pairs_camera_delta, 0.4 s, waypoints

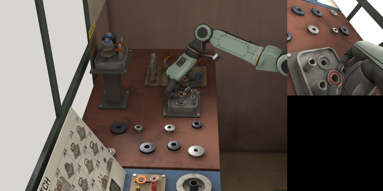R 146 0 1890, 5 83 55, -87 31 -38, 20, tips 22 29 129, 23 83 131, 8 53 78, -14 51 69. Base. Camera 1079, -5 -83 -55

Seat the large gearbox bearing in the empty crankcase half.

position x=-1 y=-7 z=-5 grip=-2 thumb thumb_x=+0 thumb_y=+2 thumb_z=-1 index index_x=+0 index_y=-1 index_z=+0 middle middle_x=+0 middle_y=+0 middle_z=+12 ring ring_x=+0 ring_y=-2 ring_z=+11 | base forward=+0 left=+0 turn_left=+0.0
